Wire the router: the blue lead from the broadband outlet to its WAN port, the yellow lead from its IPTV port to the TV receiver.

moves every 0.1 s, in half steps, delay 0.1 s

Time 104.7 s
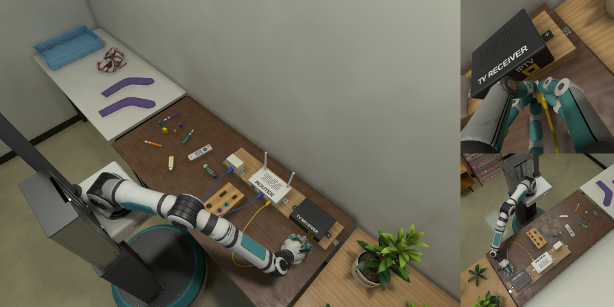C553 R567807358559558556460582459017t500485647i514496647m512513648r488513648l486495647e454709353

R497496500m476498491r525495488
hold
R499496502497500497500m475497490r526494488
R506494508492500494500m474497489r526494487
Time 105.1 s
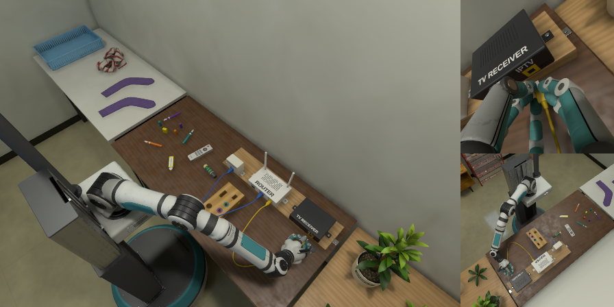C553 R567807358560557556460582459018t500485647i514496647m513513648r488513648l486495647e454710353

R511492514490500490500r527494487
R511494514m473497488r527494486
R508496509m472496488r528494486
R505498507m472496487r528494485
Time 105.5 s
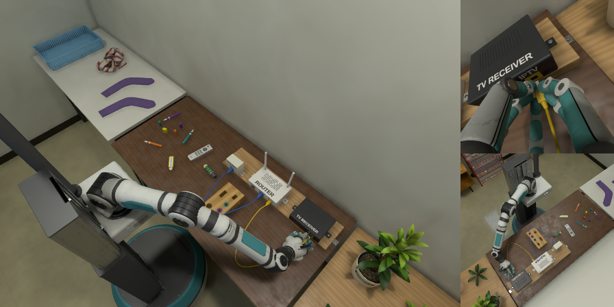C553 R570806360562557553464582455017t500485647i514496647m512513648r488513648l486495647e454708355

R502498507m471496487r529494485
R503496505
R503494505m470496486r530493484
R502494504503500497500
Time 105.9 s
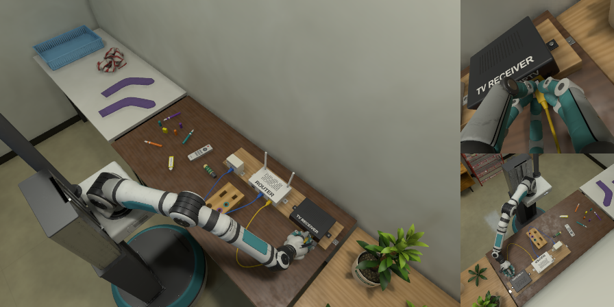C553 R571806362562557553464582455017t500485647i514496647m512513648r488512648l486495647e455709355

R500494503505500494500m469495485r531493483
R500494503506500492500
R502494504508500491500m468495484r531493482
R502494504509500489500r532492482
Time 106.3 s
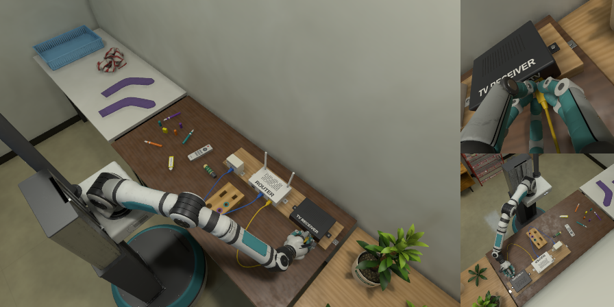C553 R572805362564553555467584458017t500485647i514496647m512513648r488513648l486495647e455710355

R503494505509498489500m467494483
R502494504506500492500r533492481
hold
R500494503501500498500m466493482r534491480
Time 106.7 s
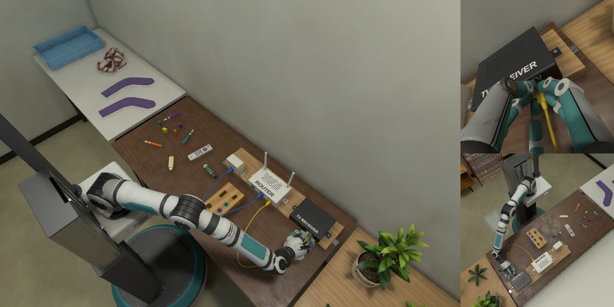C553 R572805362567547558472588462018t500485647i514496647m512513648r488513648l486495647e455713354

hold
Rm465493481r535490479
R500496503504500495500m465492481
R502496504509500489500m465492480r536490478
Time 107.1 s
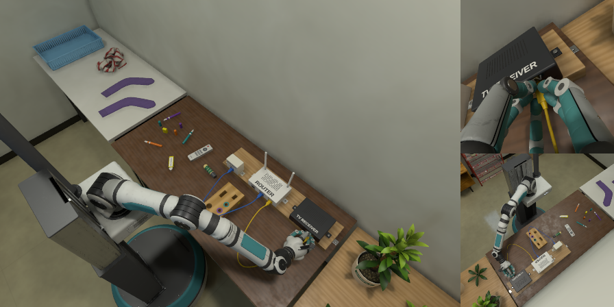C553 R572805363567546558472588462018t500485647i514496647m512513648r488513648l486495647e455713354

R503496505515500484500m464492480
R505498507519498480500m464491479r537489477
R506500508516500480500m463491478
R508498512511500486500r537491477
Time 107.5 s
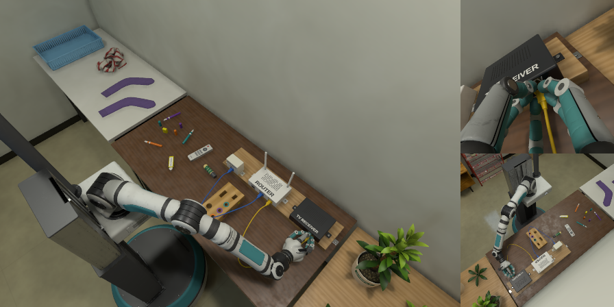C553 R573805363571533562482594472017t500485647i514496647m512513648r488511647l486495647e455718352

R511496514508500491500r538491477
R513494516m462490477r538491476
R513494516
R513494516m462490476r539492476
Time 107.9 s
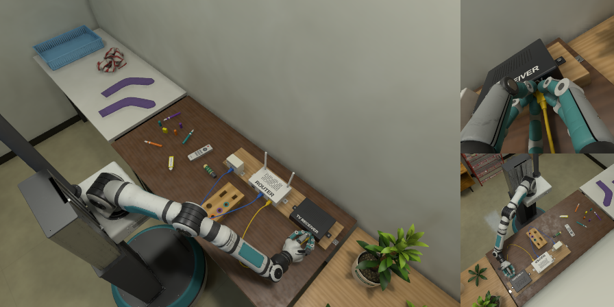C553 R573805363573527563486596475016t500485647i514496647m512513647r488511647l486495647e455723352

Rm461490476r539492476
hold
Rr539492477
R508494512t500502500i497501500m481497492r520499493l503502500
R502494507t500505500i494501500m493499498r508502499l505502500
R497496500t500505500i494502499m496500499r505502500l506502499
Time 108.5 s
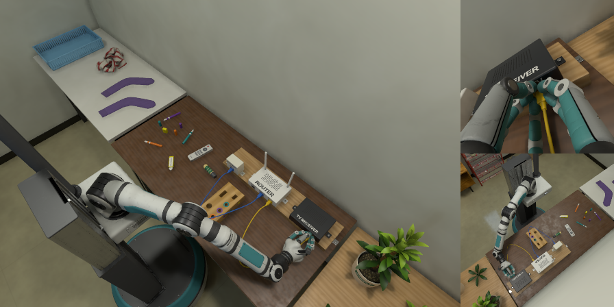C553 R573805363573527563486596475016t500486647i513496647m512513647r488510647l487496647e455723352

R496498499t500505500i493502500m497499499r504502500l507502500
R497498500t500506499i492502501l508502501
R497498500t500507499r504501499
Rt500504498r504500499
